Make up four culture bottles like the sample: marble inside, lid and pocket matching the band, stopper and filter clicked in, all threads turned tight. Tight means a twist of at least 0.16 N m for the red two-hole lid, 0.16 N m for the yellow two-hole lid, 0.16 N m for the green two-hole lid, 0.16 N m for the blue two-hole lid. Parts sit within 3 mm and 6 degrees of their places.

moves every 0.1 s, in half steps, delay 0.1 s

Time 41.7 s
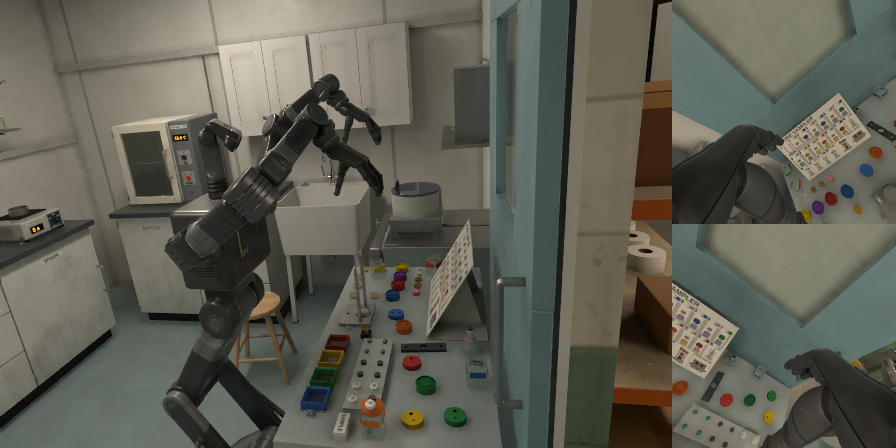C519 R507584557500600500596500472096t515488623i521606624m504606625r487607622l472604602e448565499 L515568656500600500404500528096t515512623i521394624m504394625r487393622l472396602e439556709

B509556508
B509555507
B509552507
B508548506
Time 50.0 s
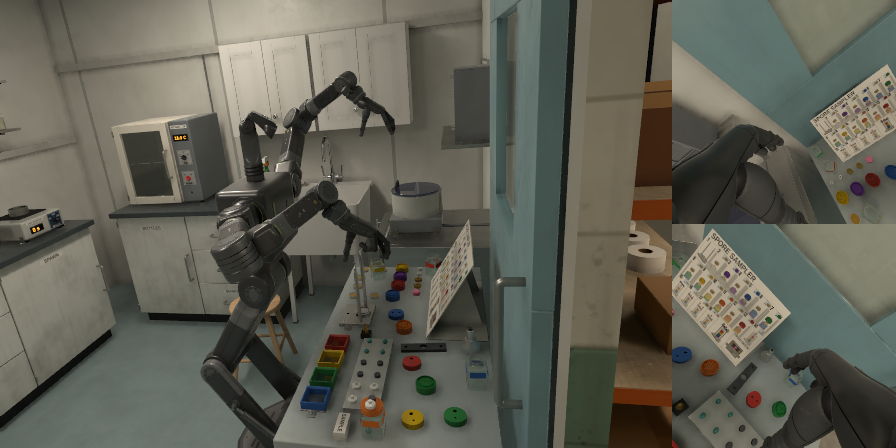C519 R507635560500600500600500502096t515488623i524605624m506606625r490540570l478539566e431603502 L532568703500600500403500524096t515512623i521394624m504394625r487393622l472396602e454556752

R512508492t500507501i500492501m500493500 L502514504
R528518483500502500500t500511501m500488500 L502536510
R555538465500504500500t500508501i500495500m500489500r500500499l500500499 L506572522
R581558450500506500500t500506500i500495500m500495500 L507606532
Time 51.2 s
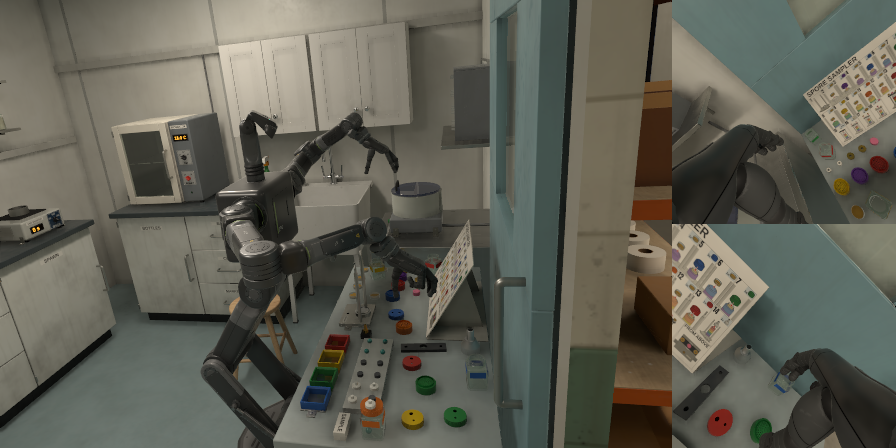C519 R538658541500600500600500495077t515501624i524593625m506593625r490540566l478539560e444611505 L534610715500600499403500524096t515512623i521394624m504394625r487393622l472396602e459597769

R589568444500508500500e559524529 L504556518e546634477
R603574436500508498500 L502536516e520574482
R601582434498508498500
R591572438498506498500
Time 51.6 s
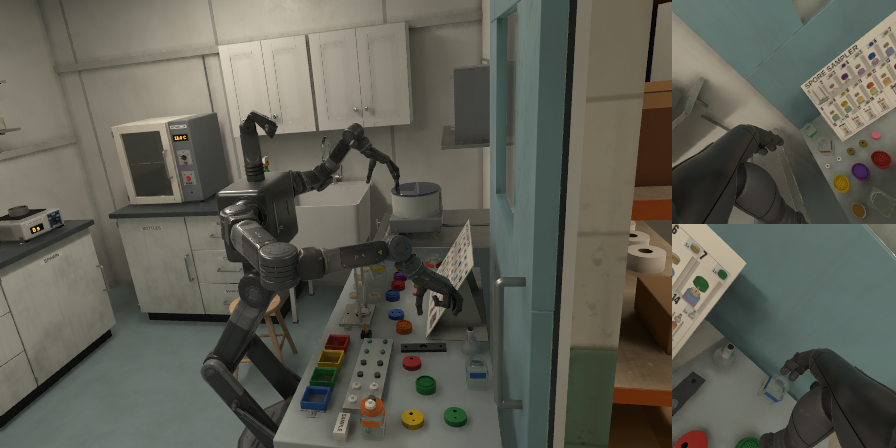C519 R554670531499600500600501490078t515501624i524593625m506593625r490540566l478539560e455616511 L535620718500600499403500524096t515512623i521394624m504394625r487393622l472396602e469622765

R581564446498506498500
R565558457500506498500
R547554471
R524540482
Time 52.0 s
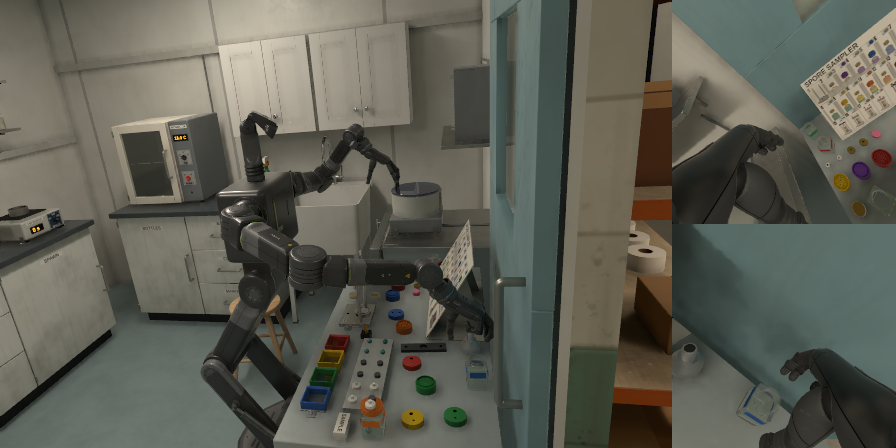C519 R571684520499600500599501486078t515501624i524593625m506593625r490540566l478539560e470623523 L535620718500600500403500524096t515512623i521394624m504394625r487393622l472396602e469622765

R510518492
R500502496
hold
L496498498
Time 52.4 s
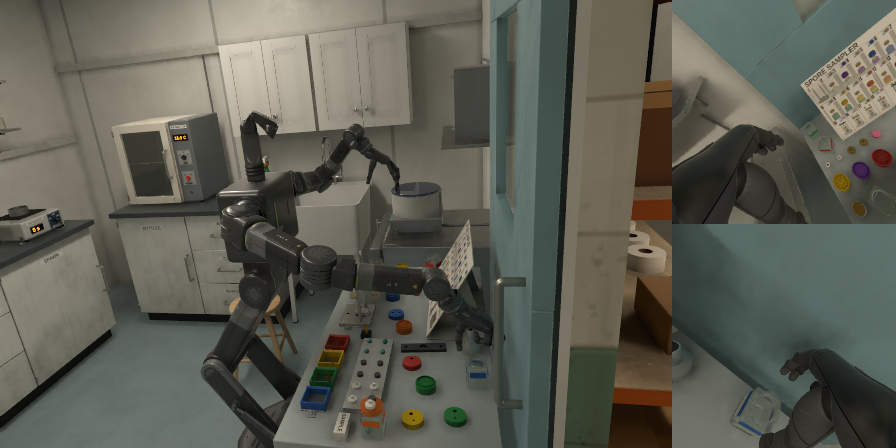C519 R574690518500600500599500485078t515501624i524593625m506593625r490540566l478539560e474627529 L535620718500600500403500524096t515512623i521394624m504394625r487393622l472396602e469623765

hold
hold
L496496498
R496498500
hold
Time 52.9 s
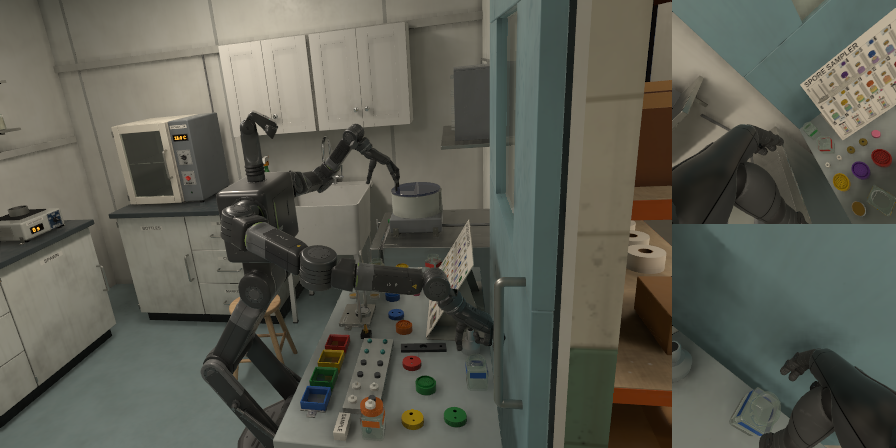C519 R575690518500600500599500485078t515501624i524593625m506593625r490540566l478539560e474627529 L535620718500600500403500524096t515512623i521394624m504394625r487393622l472396602e469622765

hold
hold
R496522498t500503500i500498500m500497500
R496544498t500506500i500495500m500495500
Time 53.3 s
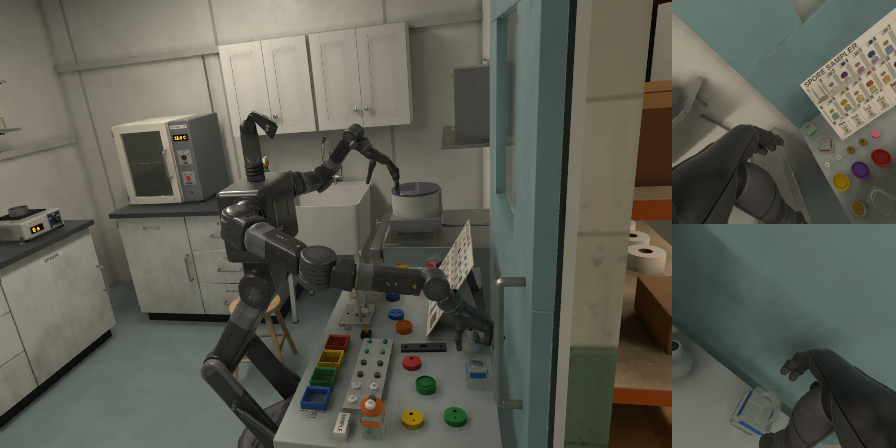C519 R574690518500600500599500485077t515501624i524593625m506593625r490540566l478539560e474627529 L535620718500600500403500524096t515512623i521394624m504394625r487393622l472396602e469622765

R496562498500502500500
R498562498t500505500i500495500m500495500
R498552500t500505500i500495500m500495500
R498536498t500505500i500495500m500495500
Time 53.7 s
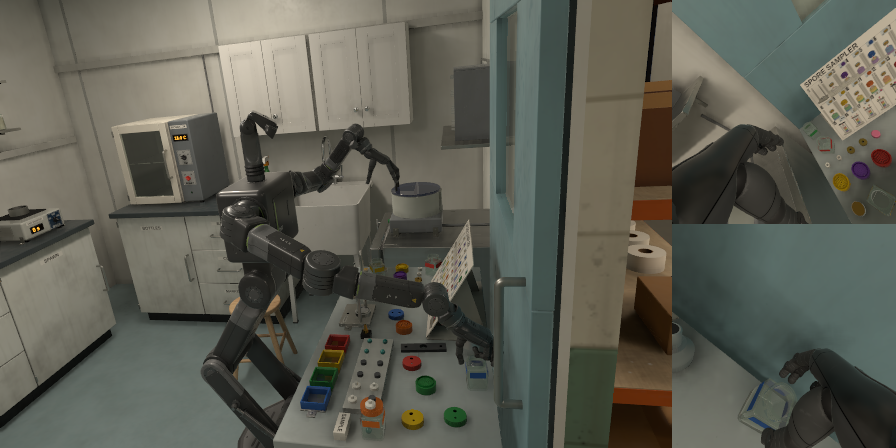C519 R574702518500600500599500485066t515507624i524587625m506587625r490540566l478539560e476632533 L535620718500600500403500524096t515512623i521394624m504394625r487393622l472396602e469622765

R498516498t500505500i500495500m500495500
Rt500505500i500495500m500495500
Rt500504500i500495500m500495500
Rt500499500i500495500m500495500
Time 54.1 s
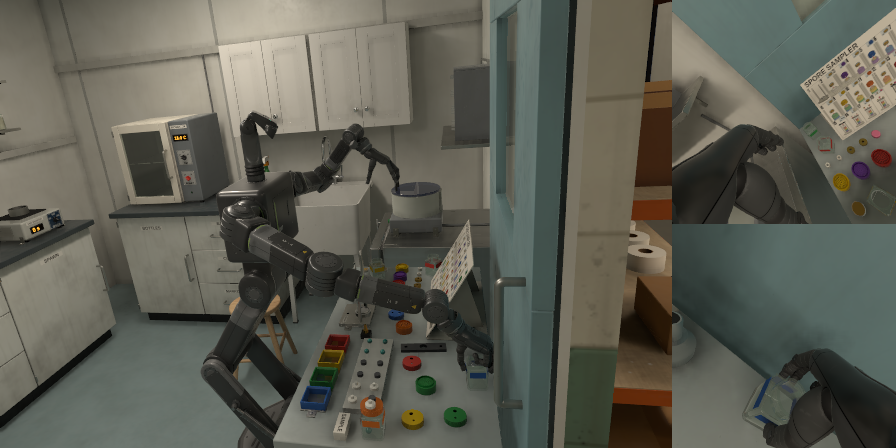C519 R574705518500600500599500485054t515512624i524581625m506581625r490540566l478539560e477635536 L535620718500600500403500524096t515512623i521394624m504394625r487393622l472396602e469622765

Ri500495500m501500500
Rt500504500i500499500m500499500
Rt501513499i500498500m500496499r500500498l501500498
Rt501520498i499495499m500492498r500500497
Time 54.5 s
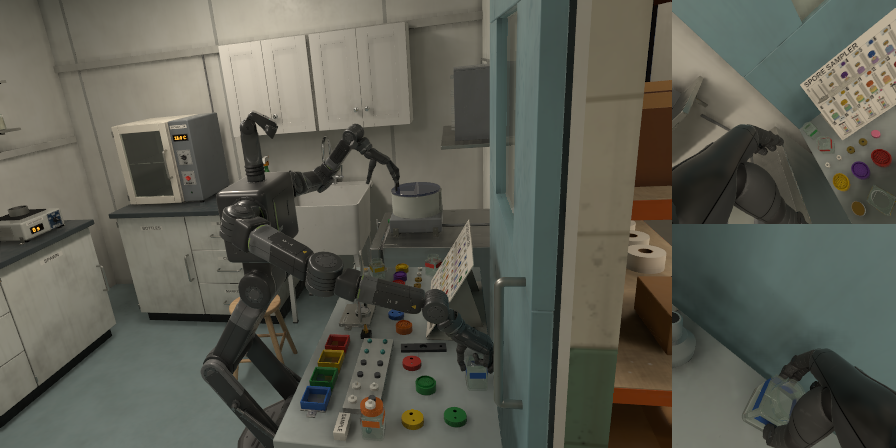C519 R574705518500600500599500485052t515512624i524578626m506579625r490540566l478539560e477635536 L535620718500600500403500524096t515512623i521394624m504394625r487393622l472396602e469622765

Ri499493499l501500497
Rt501518498i499490499m500490498r500500497
Rt501517497r500500497l501500498
R498496498t500516498l501500498
R498492498i499492499m500491498r500500497l500500498
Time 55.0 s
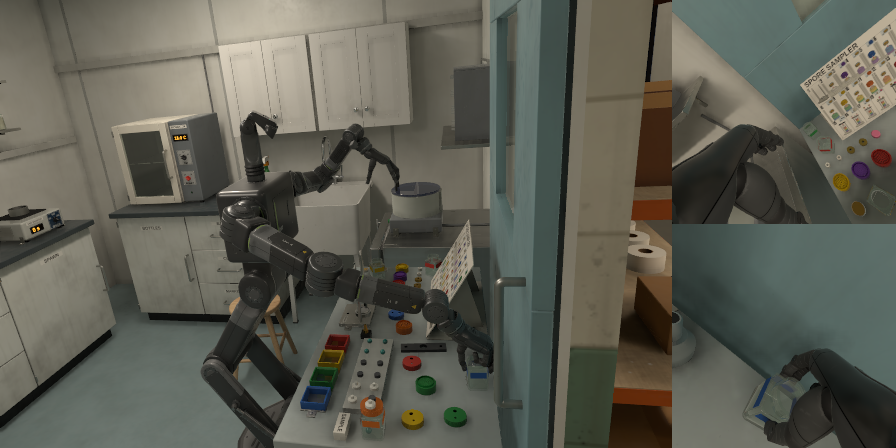C519 R574705518500600500599500485049t515515625i524579626m506579625r490540562l479539556e477635536 L535620718500600500403500524096t515512623i521394624m504394625r487393622l472396602e469622765

R498480500t500515498m500492498l500500498
R496464500r500501497l500500498
R488440498t501515498l500501498e475462451
R470414497i500493499r500501498l500501498
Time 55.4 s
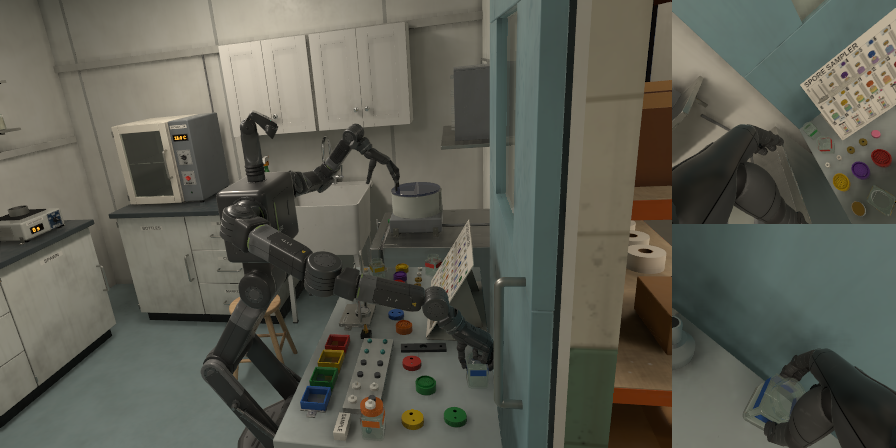C519 R574702518500600500599500484049t515514625i523578626m506579625r490540559l479540554e476633534 L535620718500600500403500524096t515512623i521394624m504394625r487393622l472396602e469622765

R442406497t501514498r500501498
R410422498500502500500m500493499l500501499
R386448498r500501499l500501499
R368470495502502500500
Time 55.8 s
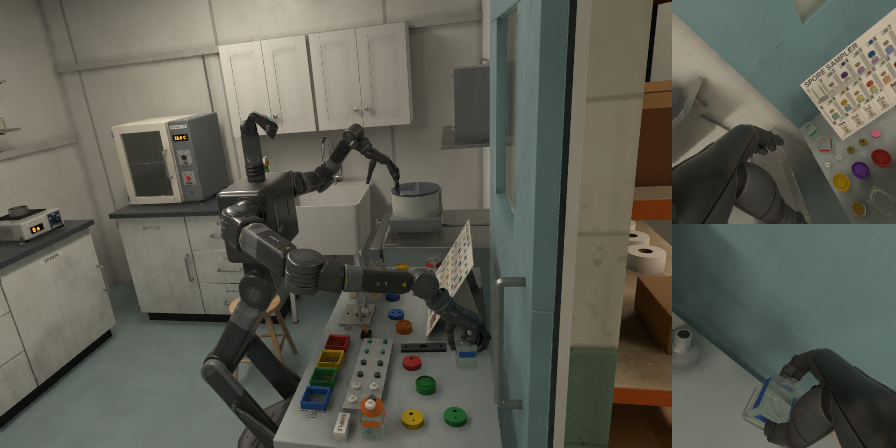C519 R564687518500600499599500484049t515514625i524578625m507579625r490541557l478541552e463623517 L535620718500600500403500524096t515512623i521394624m504394625r487393622l472396602e469622765

R360482495502502500500e373476435
R356492497502504502500r499502499e375478449
R356492499e375478461
R356494497500502502500e371476471
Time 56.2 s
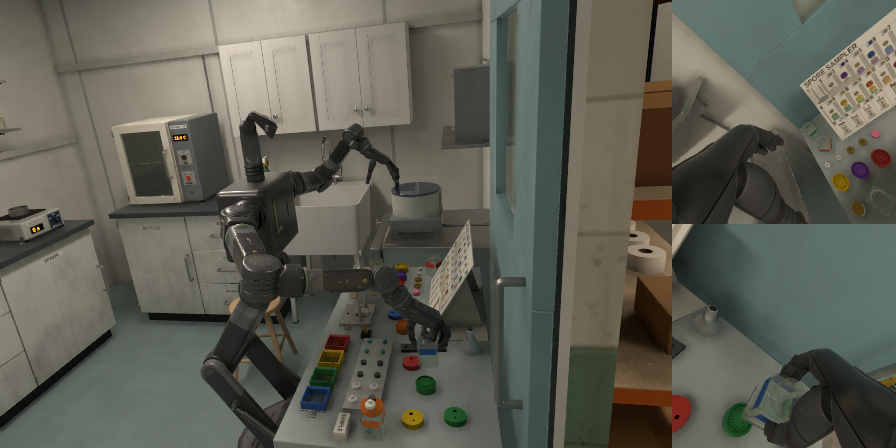C519 R538682517501600500598499482049t515514625i524578625m507579626r490542556l478542551e438618504 L535620718500600500403500524096t515512623i521394624m504394625r487393622l472396602e469622765

R358492497500502500500
R358492497
R356494497502504502500
R358494495
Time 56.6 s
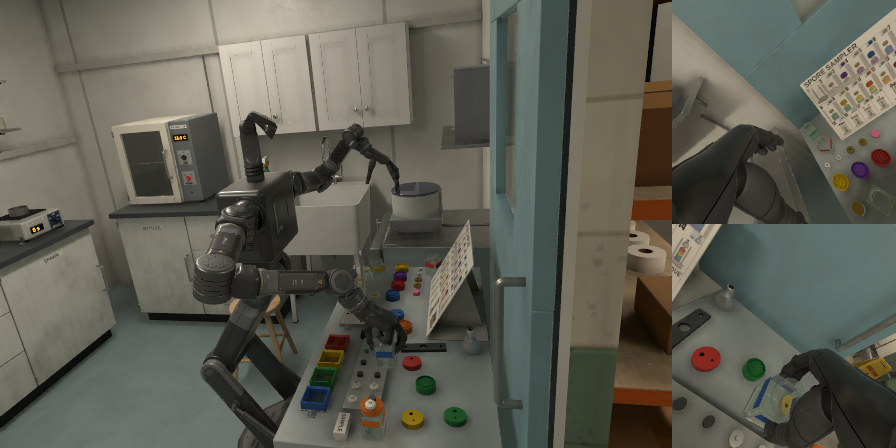C519 R510681517501600499598499480049t515514625i524578625m507579626r490543556l478542551e412613500 L534620718500600500403500524096t515512623i521394624m504394625r487393622l472396602e469622765

R358496495500502502500
R360502497500502500500
R368518497e385460548
R390546498500502502500
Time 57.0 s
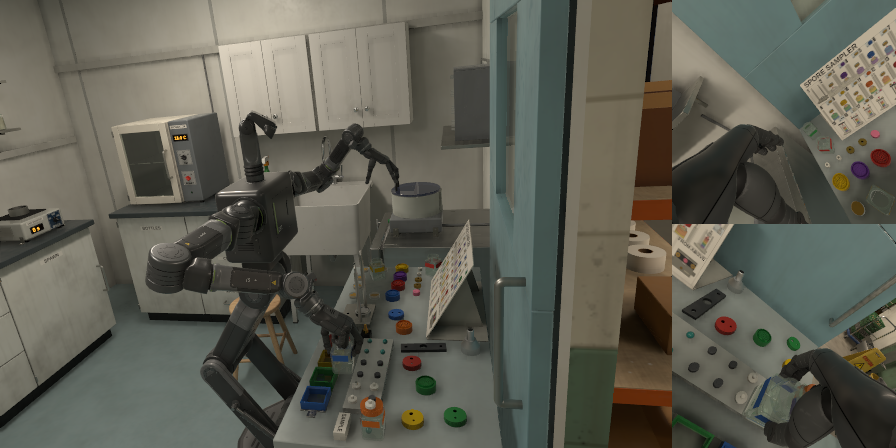C519 R481681516501600499598499478049t515514625i524578625m507579626r490543556l478542551e385605505 L534619718500600500403500524096t515512623i521394624m504394625r487393622l472396602e469622765

R420568496500502502500
R456570499
R482556498
R498530500
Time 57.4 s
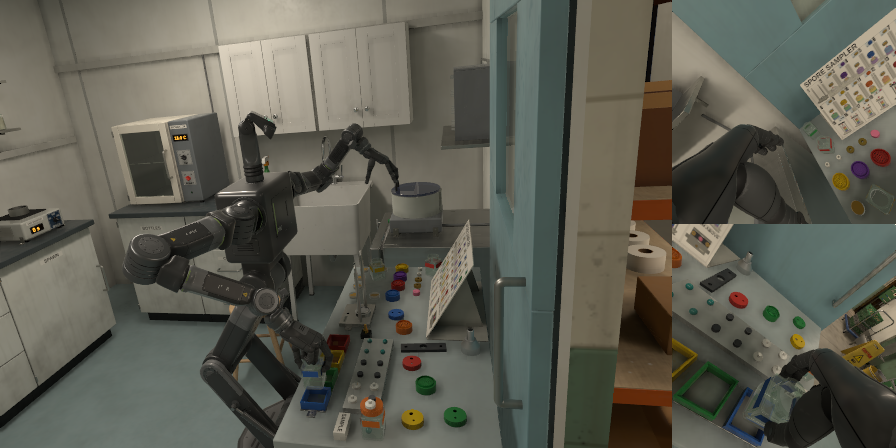C519 R463692515500600499597499477049t515514625i524578625m507579626r490543556l478542551e375602510 L534619718500600500403500524096t515512623i521394624m504394625r487393622l472396602e469622766

hold
hold
hold
Rt502514498m499493498
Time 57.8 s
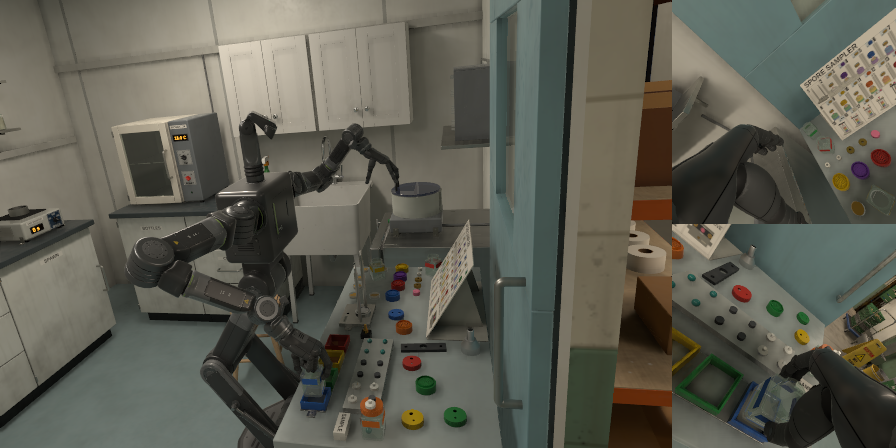C519 R463696515500600500597500477049t515514625i524578625m507579626r490543556l478542551e376603509 L534619718500600500403500524096t515512623i521394624m504394625r487393622l472396602e469622766

R504500500
R506500498
R506500498
hold
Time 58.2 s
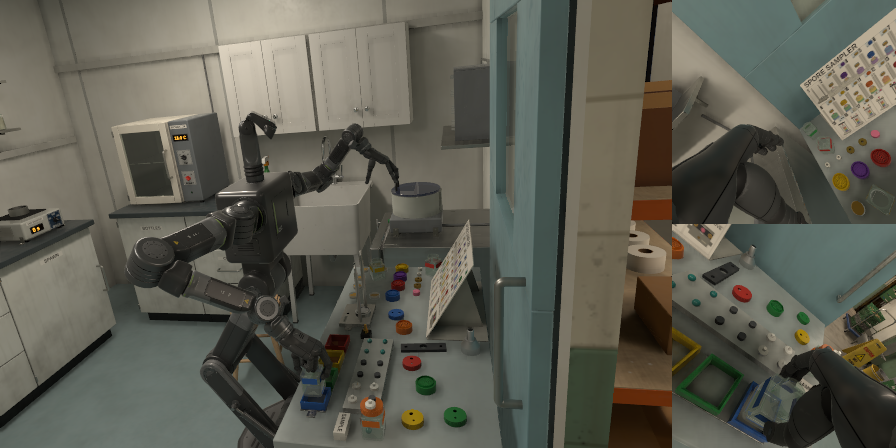C519 R463696515500600500597500477049t516514625i524578625m506578625r490543556l478542551e376604509 L534619718500600500403500524096t515512623i521394624m504394625r487393622l472396602e469622766

hold
R502504498502498500500
R502508498
R502514498
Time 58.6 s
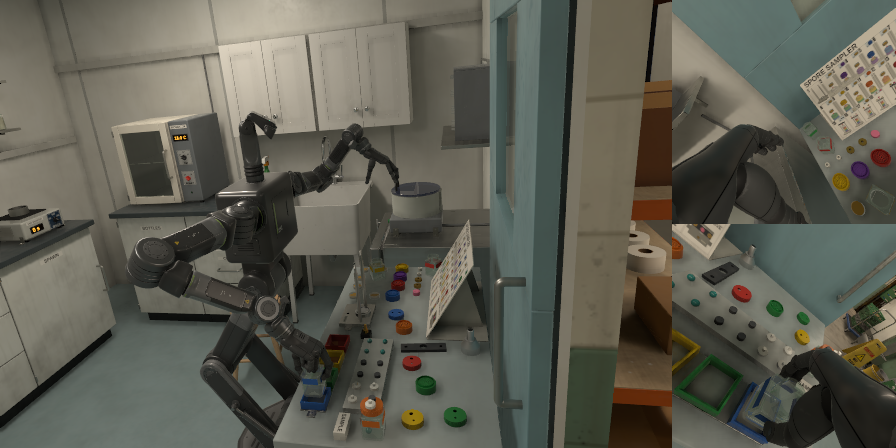C519 R463697515500600500597500477049t516514625i524578625m506578625r490543556l478542551e376604509 L534619718500600500403500524096t515512623i521394624m504394625r487393622l472396602e469622766

R502516500500498500500
R502520500
R502522500
R502522500
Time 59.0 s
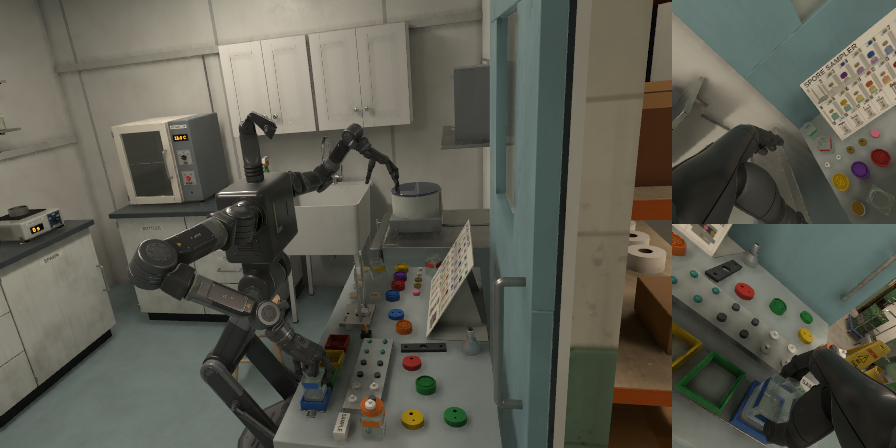C519 R463700515500600500598500478049t516514625i524578625m506578625r490543556l478542551e378605508 L534619718500600500403500524096t515512623i521394624m504394625r487393622l472396602e469622766

R502520500
R502512500t500514498
R502506500
hold
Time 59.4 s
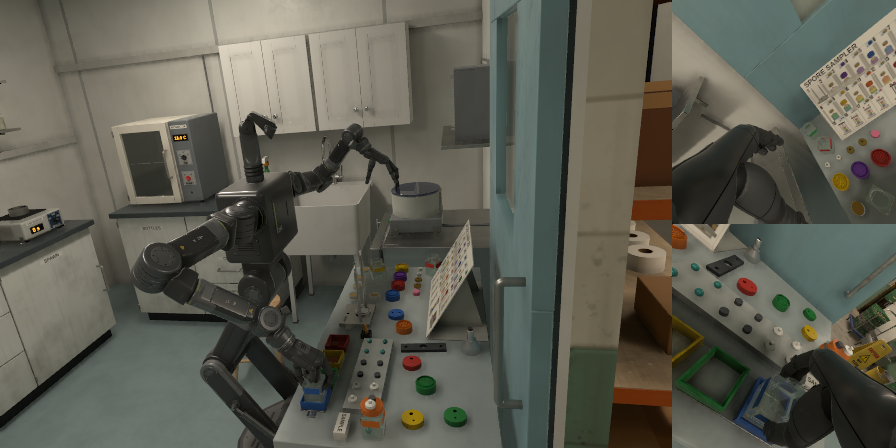C519 R463704515500600500598500478049t516514625i524578625m506578625r490543556l478542551e380607507 L534619718500600500403500524096t515512623i521394624m504394625r487393622l472396602e469622766

hold
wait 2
Li501500500r500508501l500501501
Li502500500m501500500r500538496l502520507
Lm502500500r502563471l505552499
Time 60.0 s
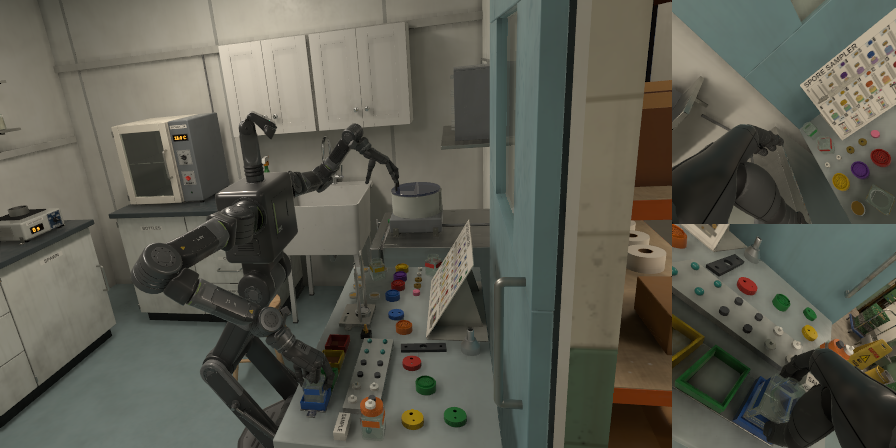C519 R463704515500600500598500478049t516514624i524578625m506578625r490543556l478542551e380607507 L534619718500600500403500524096t515512623i522394624m504394625r487398622l472397603e469622766

Li502500500r502555450l507563472
Lr502529451l505543452
Rt499514498m500494499 Lr501506472
Ll500500481
